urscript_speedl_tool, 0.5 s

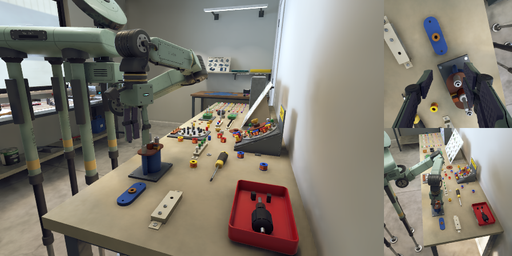R -151 181 575, 0 100 0, -77 0 63, 50. Base. Camera 331, 0 26 97, 100 -1 0

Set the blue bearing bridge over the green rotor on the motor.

speedl(in_tool([0.104, -0.057, 0.165, 0.00, 0.00, -0.67]), a=5)
rq_move(136)
set_base([0.000, 0.000, 0.000])
